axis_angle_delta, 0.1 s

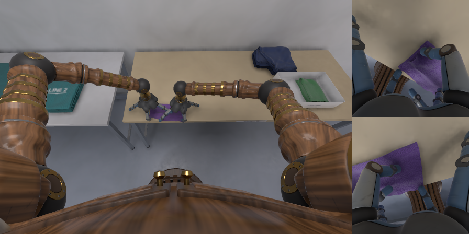R 591 -44 820, 1 0 -100, -93 -38 -1, 76, tips 0 -47 179, 146 0 158, -1 49 179, -146 0 157. L 614 162 819, 0 0 -100, 99 -10 0, 81, tips 0 49 179, 146 0 158, 0 -52 179, -146 0 158. Base. Camera 103 -1 1702, 46 -2 -89, -3 -100 0

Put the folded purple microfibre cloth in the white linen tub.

right position: -0.1 0.0 -0.4; rotation: 0.32 -0.94 -0.08 0.9; gripper: 8.0; index: 0.0 0.0 0.0; middle: 0.0 0.3 0.1; ring: 0.0 0.0 0.0
left position: -0.1 0.0 -0.1; rotation: -0.10 -0.99 -0.07 0.5; gripper: 8.0; thumb: 0.0 0.0 0.0; index: 0.0 0.0 0.0; middle: 0.0 0.2 0.0; ring: 0.1 0.0 0.0
base: 0.0 0.0 0.0
